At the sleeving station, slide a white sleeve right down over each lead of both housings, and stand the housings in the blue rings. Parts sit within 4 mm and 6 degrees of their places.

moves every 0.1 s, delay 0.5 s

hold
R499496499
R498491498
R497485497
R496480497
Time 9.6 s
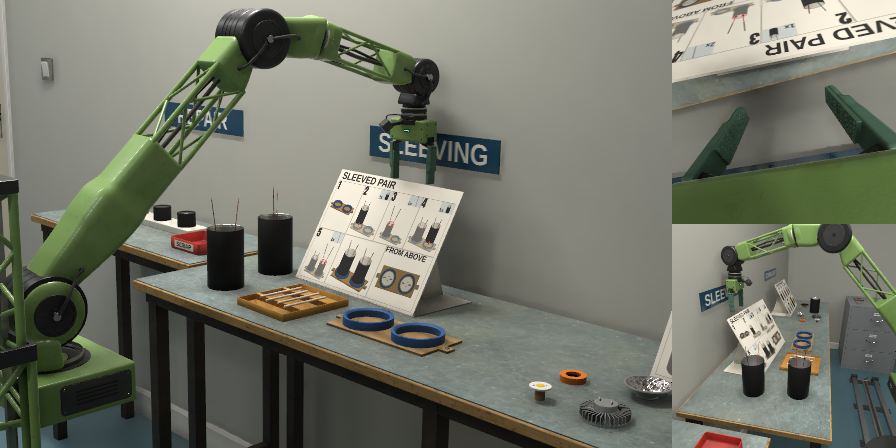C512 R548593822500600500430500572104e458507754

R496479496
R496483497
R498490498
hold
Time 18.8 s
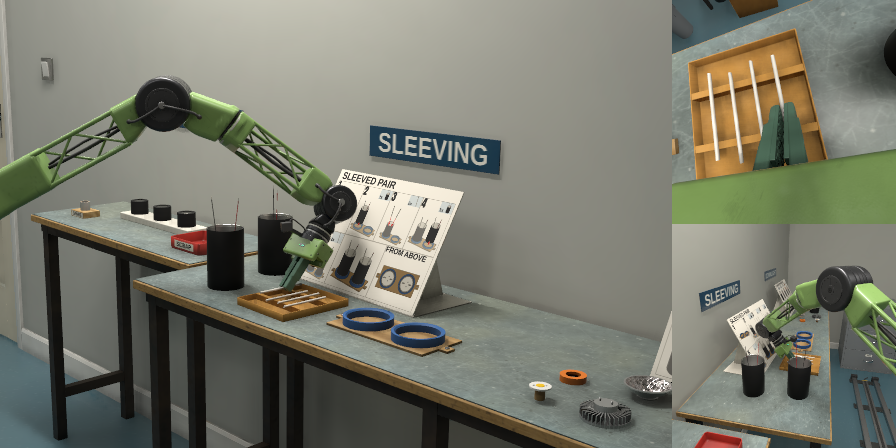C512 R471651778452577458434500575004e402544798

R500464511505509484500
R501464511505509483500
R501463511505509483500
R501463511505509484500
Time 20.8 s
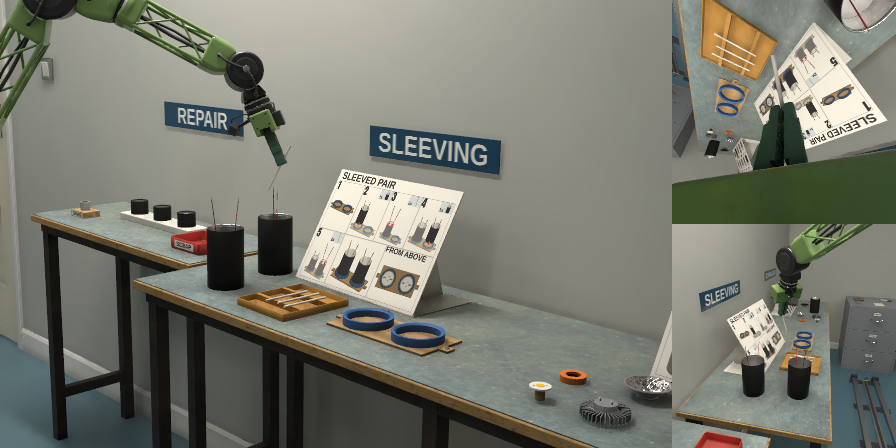C512 R472585810545589491508506599004e338483801

R498498520503505491500
R498499518502505491500
R499501517502504492500
R499503514502504494500
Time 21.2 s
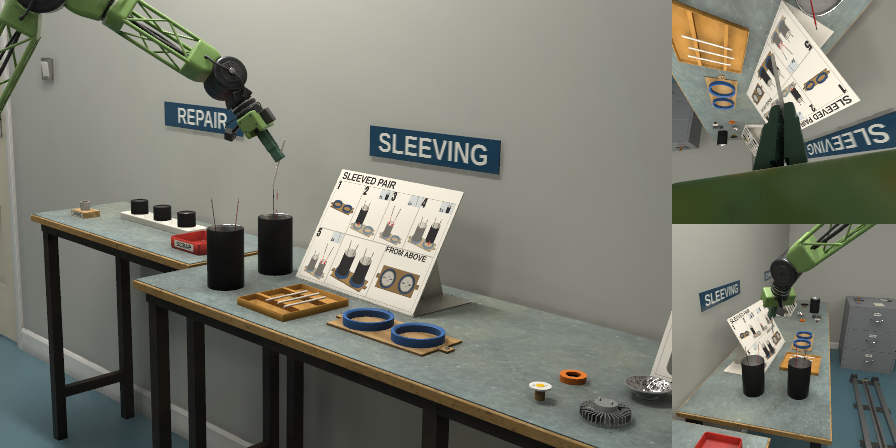C512 R471584822561579489520498598004e332480807

R499505507501502496500
R500505503
R500505500
R500503500
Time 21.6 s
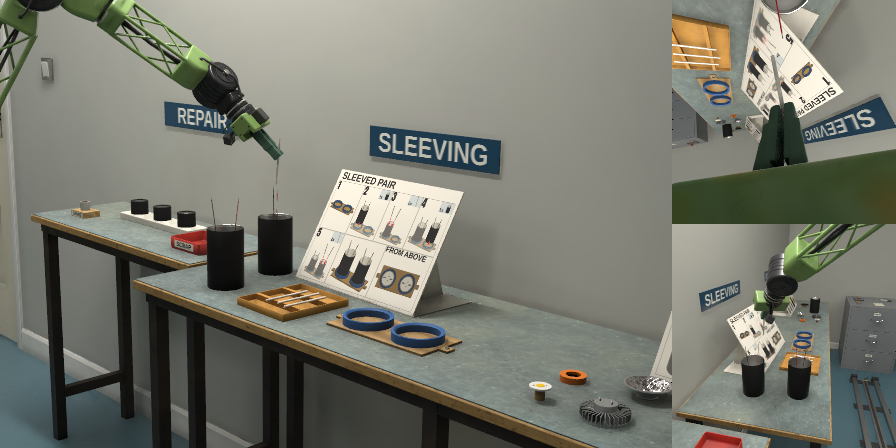C512 R470584830570571488526491596004e330479811

hold
R500501500
hold
hold
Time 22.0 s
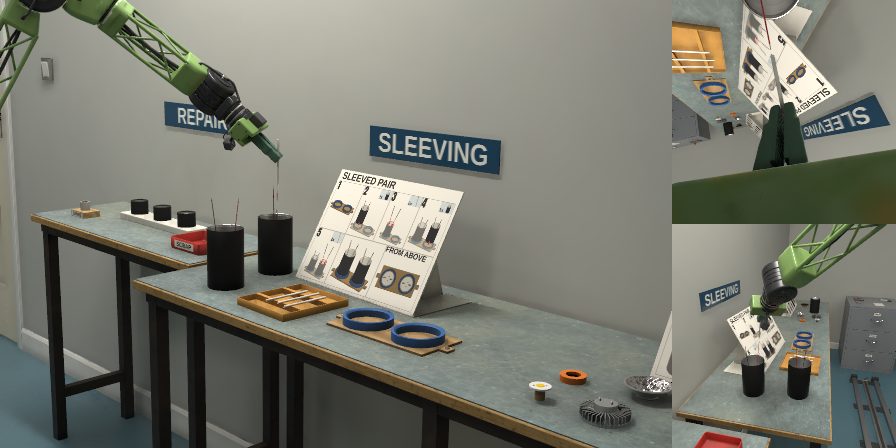C512 R470586832572568487527490596004e331480813

R499500501
hold
R498500501
R498501500
hold
R500500500
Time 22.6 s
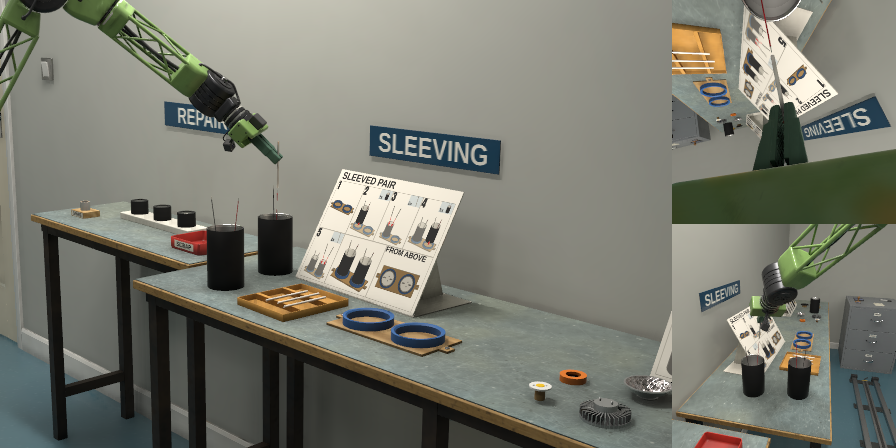C512 R470586832572568487527490596004e331480813

hold
hold
R501501500
hold
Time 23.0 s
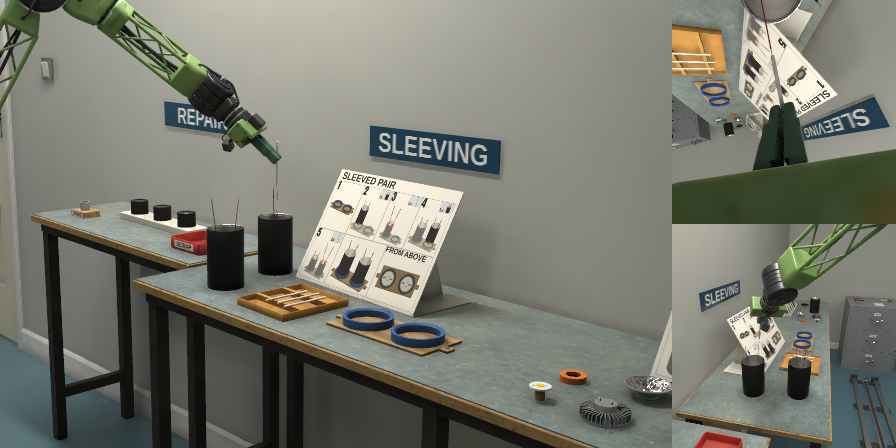C512 R469586833572568487527490596004e331480813

R502503500
R502504499
R501506500
R500507501
R500507501
R500506501
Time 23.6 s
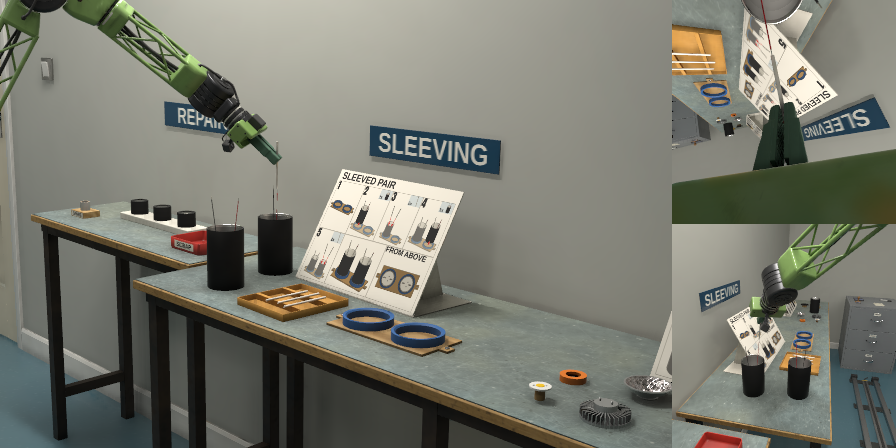C512 R469587833572568487527490596004e331480813

hold
R500501500
hold
hold
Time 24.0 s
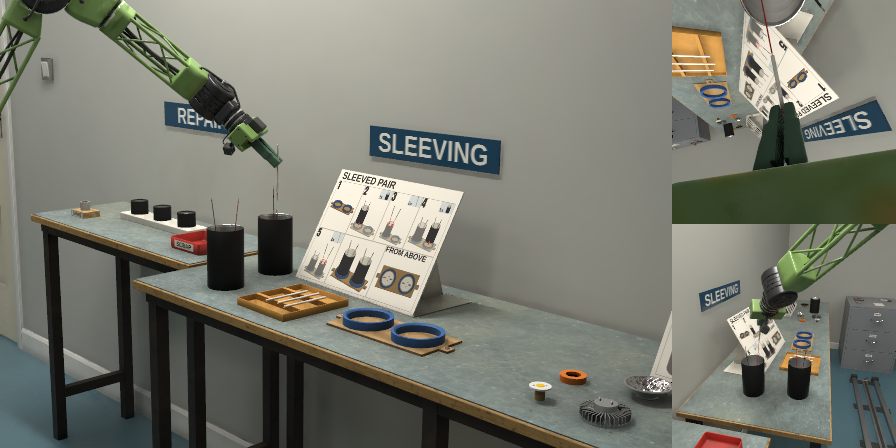C512 R470589833572568487527490596004e333481814

R500505501
R500511501
R500521502
R499528503
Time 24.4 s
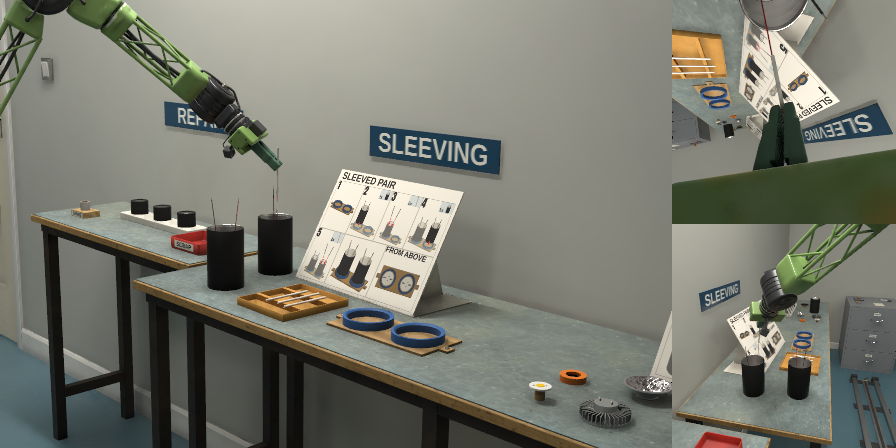C512 R470590833572568487527490596004e333481814

R499534505
R499536505
R499535504
R499534504
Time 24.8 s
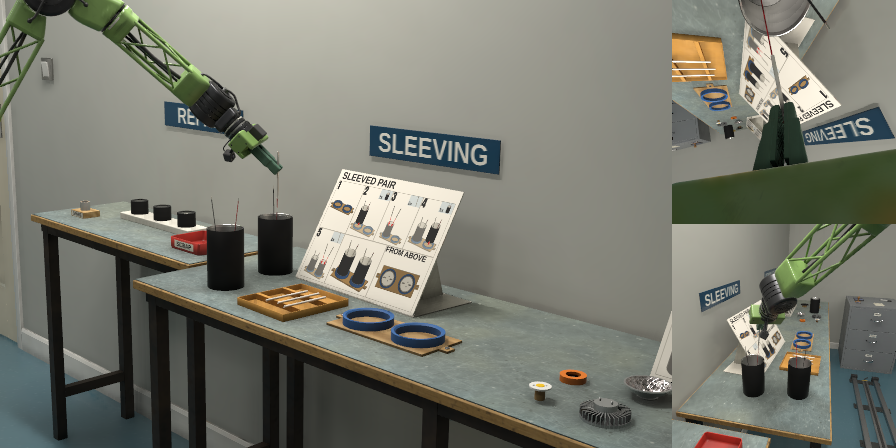C512 R469595833572568487527490596004e336483815

R499529504
R499522503
R499512501
R499506501500501500510
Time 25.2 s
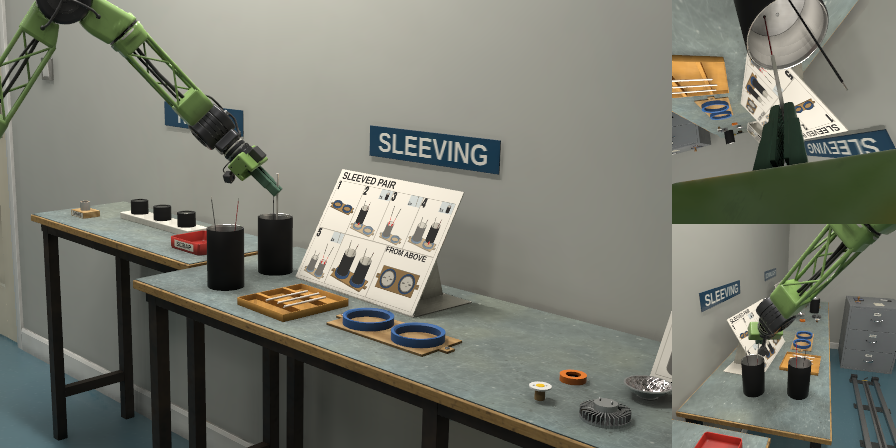C512 R469610835572568487527490596004e343488818

R500503501500501500507
hold
hold
hold
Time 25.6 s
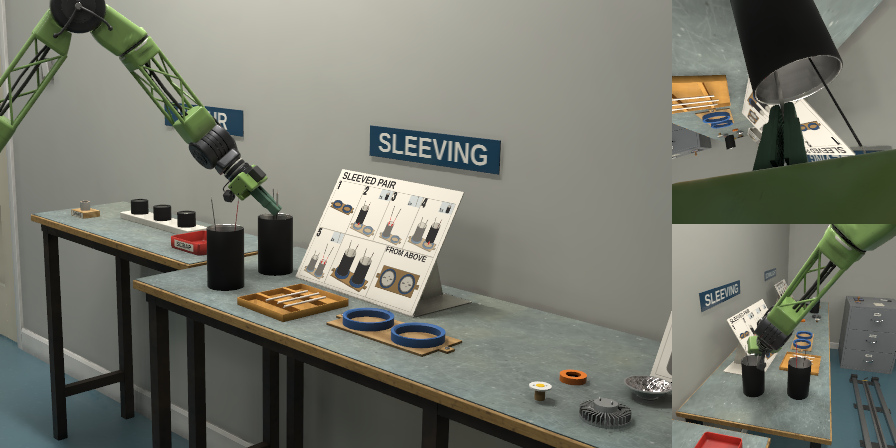C512 R469620836572568487527489596004e349492821

hold
R497496500
R494490500
R490481501500499501500
R487475501500499502500
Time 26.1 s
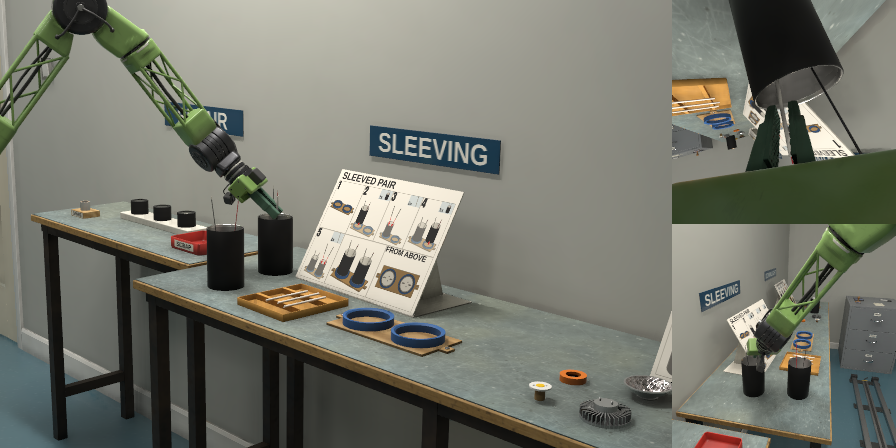C512 R469621837572568486528489595013e349492821

R487471500499498503500
R489472500499497505500
R490472500499497506503
R492475499498497506500
R495481498498497506500
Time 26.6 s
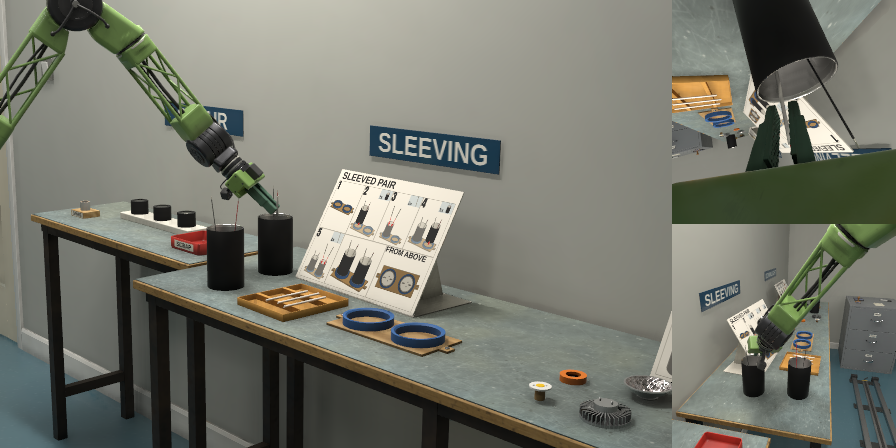C512 R466615837571569487527490596013e343487819

R497484497498496506500
R497483497498496507500
R497487496498496508500
R499492494497495510500
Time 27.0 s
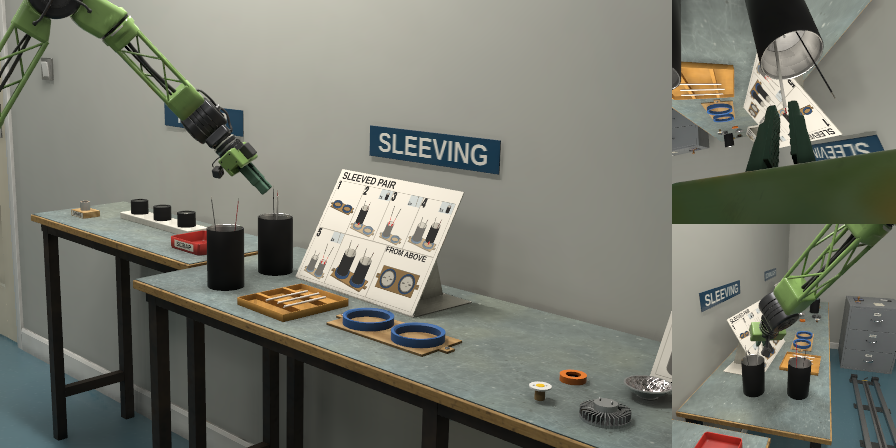C512 R460602837567573488524493597016e333482816

R500496491497493511500
R502504488497492513500
R504513482496491515500
R507522477496491516500
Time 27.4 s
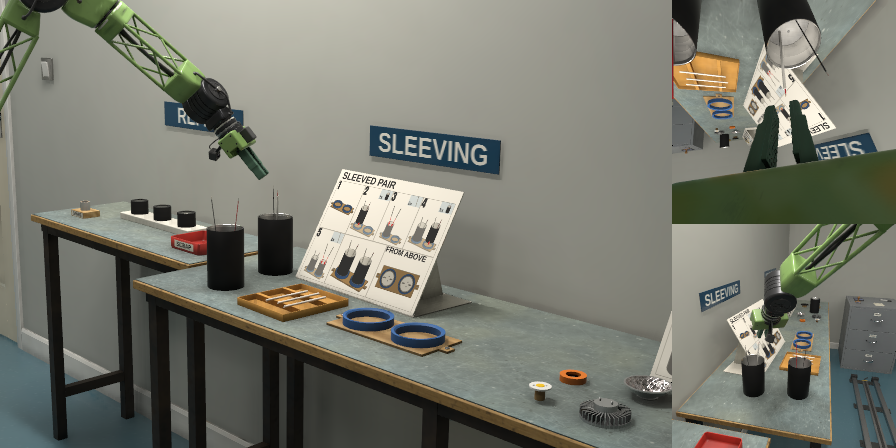C512 R459595836560579489519499598016e330479813

R508525474496491516500
R508526473495491516500
R508527472495490516500
R508527471495490516500
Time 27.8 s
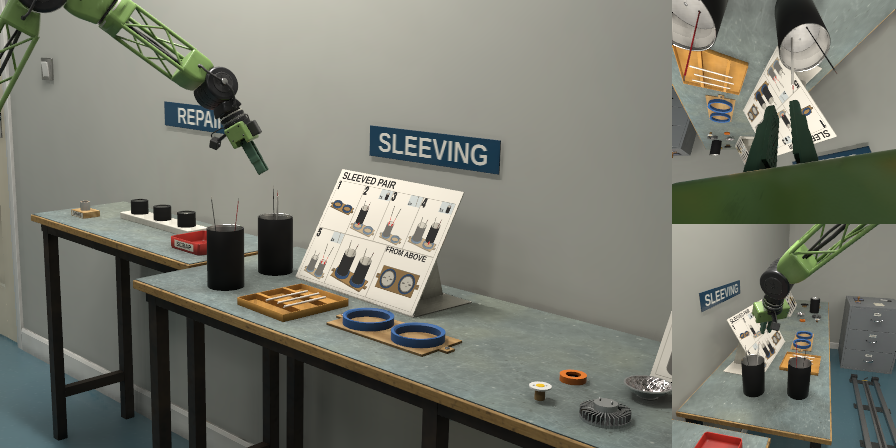C512 R459595831546588491508506599016e335482811

R508526471495491516500
R509526473495491516500
R508526472496491516500
R508526471496491516500
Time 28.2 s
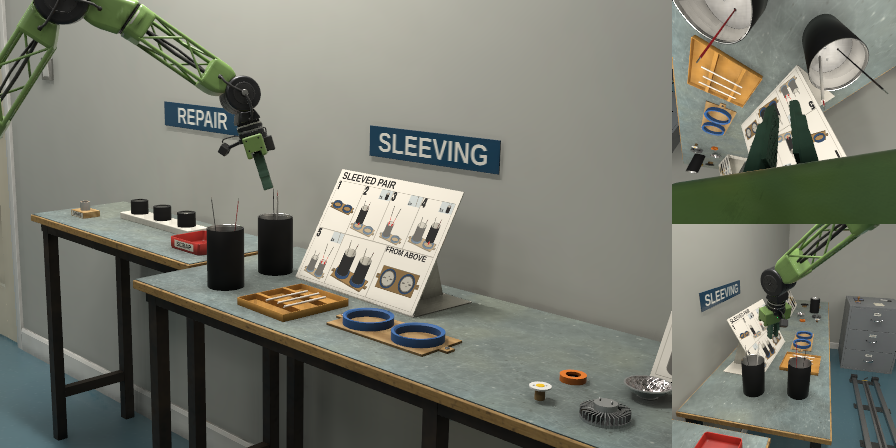C512 R463606820524596490492513599016e350490807

R508525471495491516500
R509525472495491516500
R509525472495491516500
R509526471495491516500
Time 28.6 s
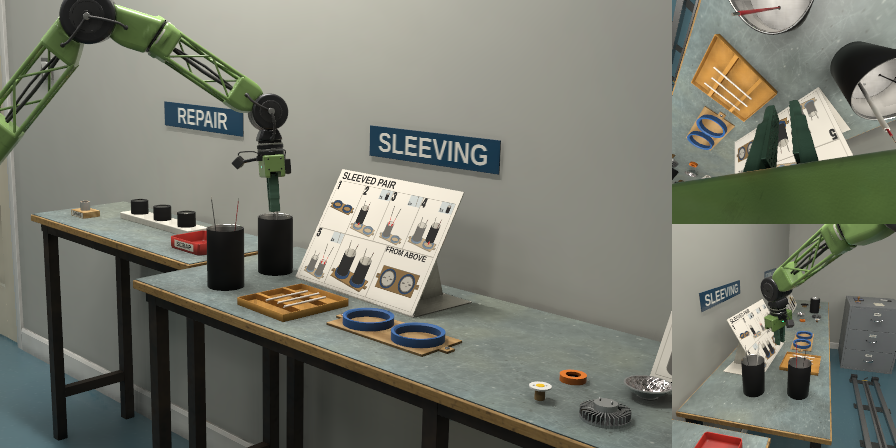C512 R466617807502599485474515595016e366502803

R508525471495491516500
R508524471495491516500
R508524472495491515500
R508523474495491514500
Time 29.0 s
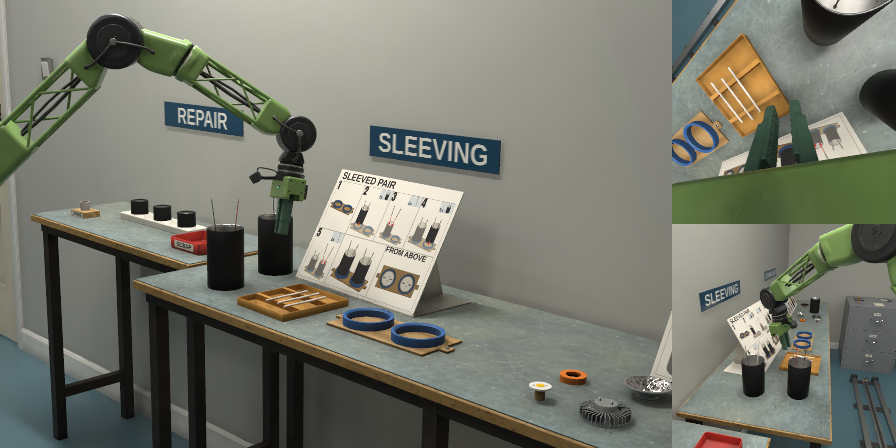C512 R470628794481596477457513590016e382517800

R507519477496492513500
R505514483497495509500
R503508489498497505500
R501504495498498503500
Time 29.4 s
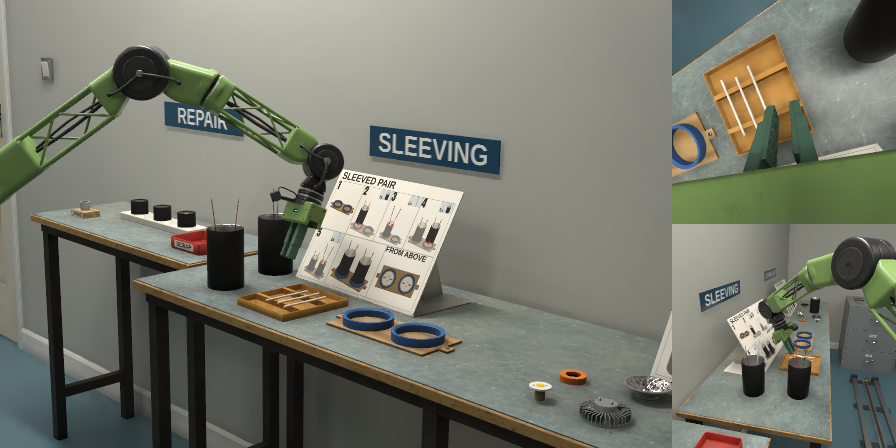C512 R474639782462587467443506582016e396534797

R501502499
hold
hold
R499505499
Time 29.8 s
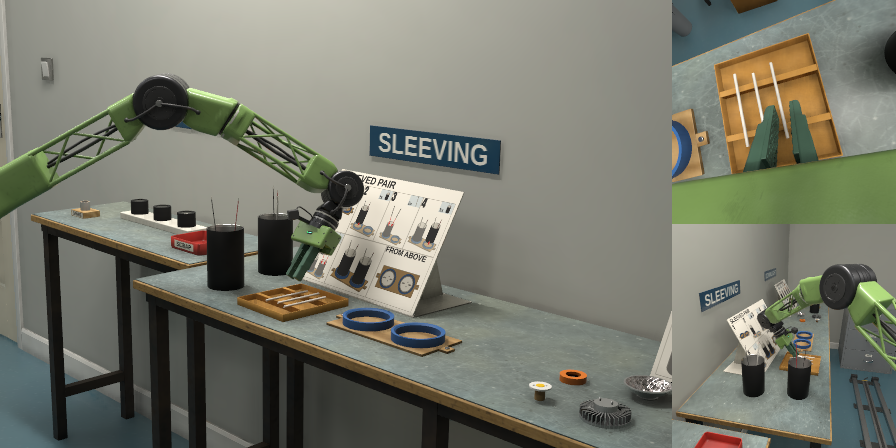C512 R476647773452578459435500576016e404546795

R497510498
R497515497
R496518496
R497515497
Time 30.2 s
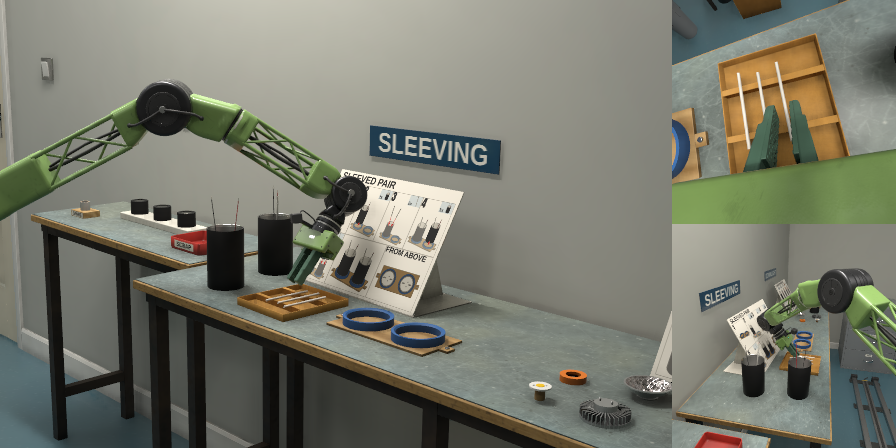C512 R477647772451576457434500575016e404547795

R499508499
hold
R500501500
R500500500500500499484
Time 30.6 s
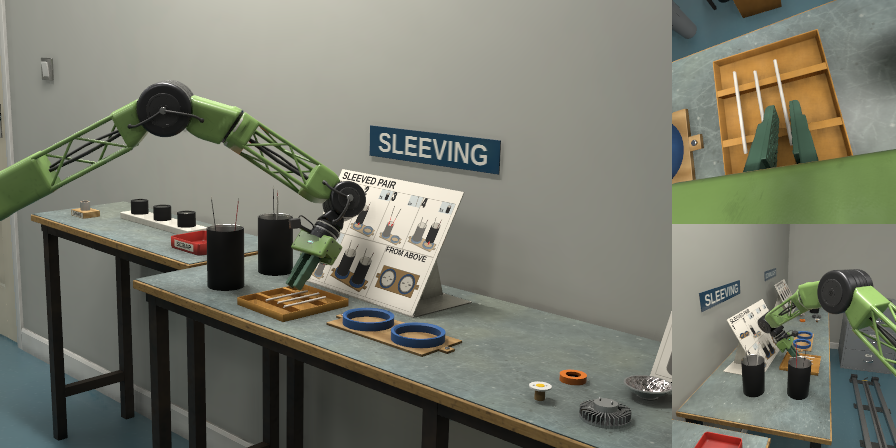C512 R476652771451576457434500575016e405549795

hold
R500500500500500500500
hold
hold
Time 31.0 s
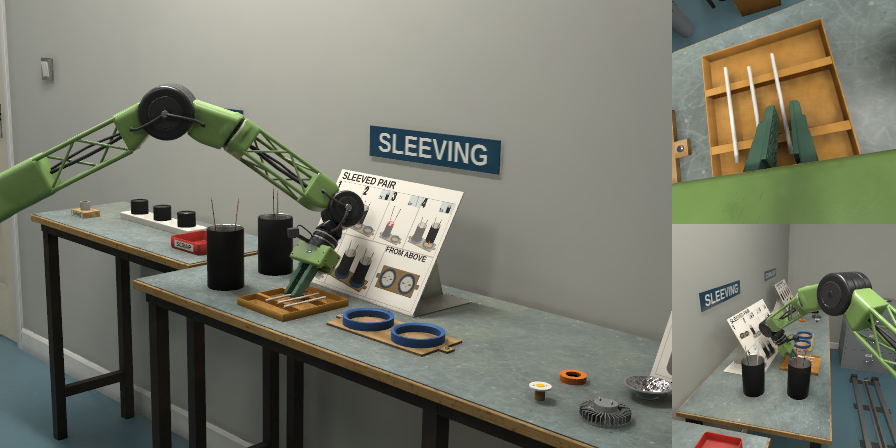C512 R475656771451576457434500575016e406550794

hold
hold
R500500500
hold
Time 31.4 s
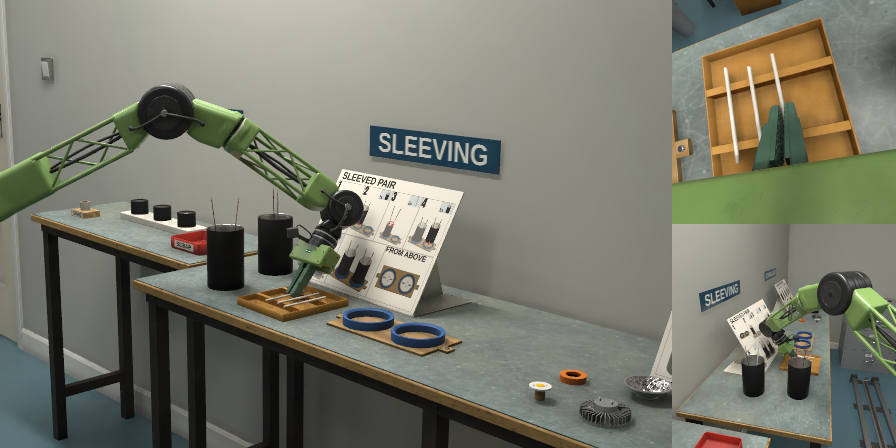C512 R475656771452577457434500575004e405550794

hold
R500496500
R500491500
R500482502501500499500
R500474504502500498500
R499465507504499495500
R499459512507499492500
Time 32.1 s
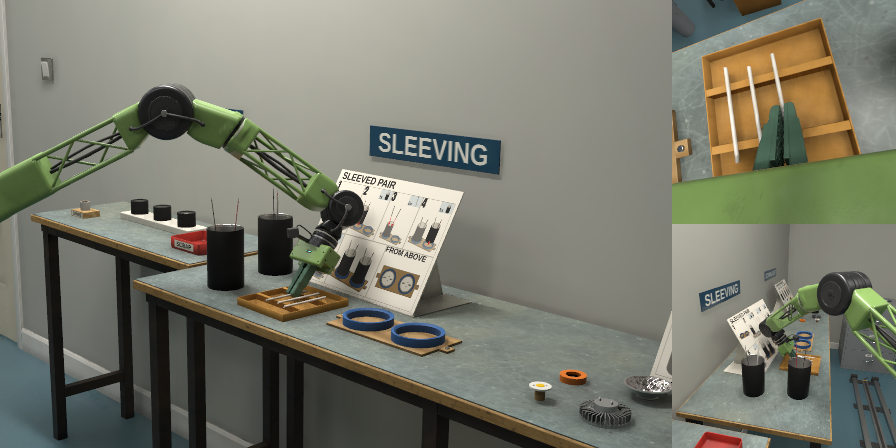C512 R475655771452577457434500575004e405549794

R498455516509499489500
R499455519511499487500
R498454521512499487500
R499453521512499486500
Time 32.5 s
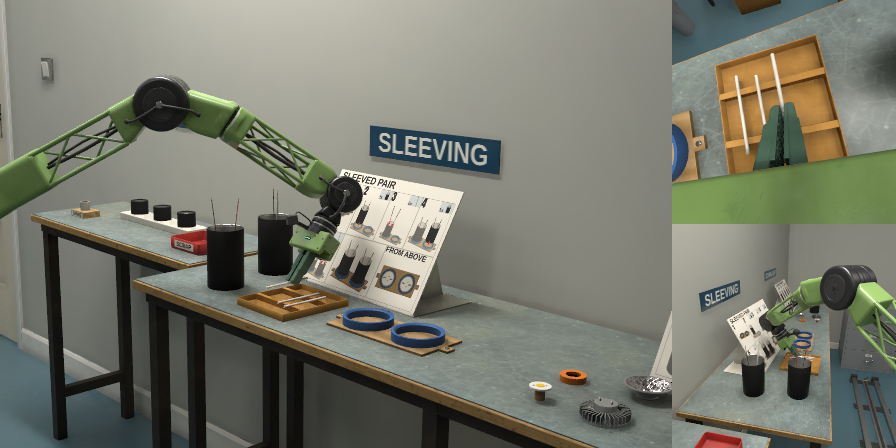C512 R475644772455580460433500575004e400541795

R499454521512499486500
R499453521512499486500
R499453521512498486500
R498453522512498486500
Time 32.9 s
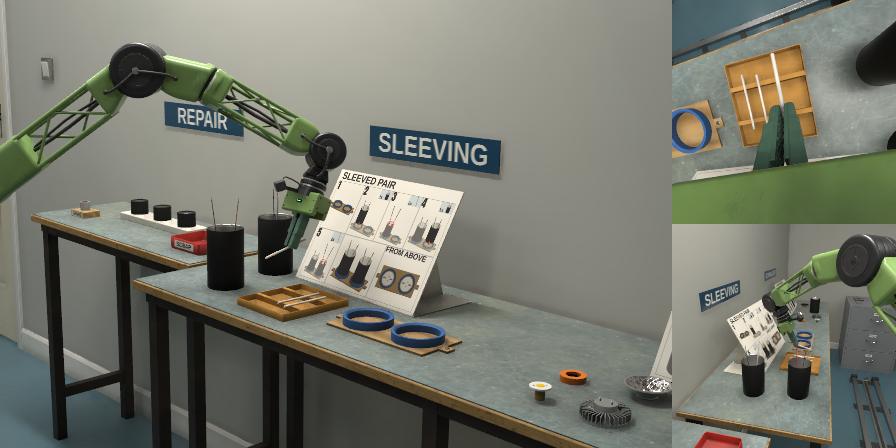C512 R474624780471592472432501574004e386521794

R498458525512499486500
R498464529512499486500
R496473536512498486500
R494482542512498486500
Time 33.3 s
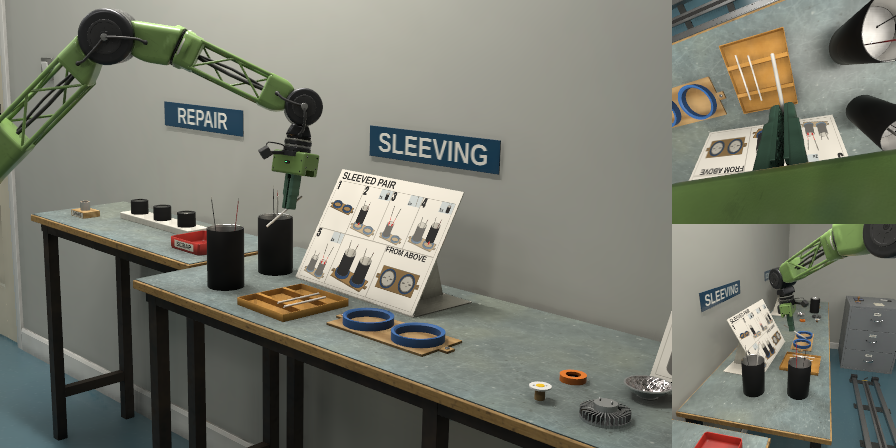C512 R474604790492599489431503572004e369504793

R494490548512499486500
R493494551512499486500
R492497553512498486500
R492497553512498486500
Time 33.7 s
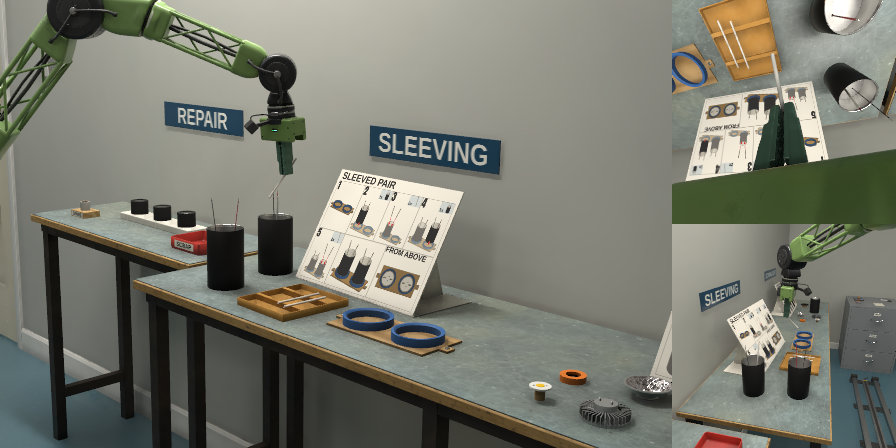C512 R472588803514599506430505571004e353492794

R492497553512498486500
R492497551512499486500
R493497544510499488500
R494498537509499490500
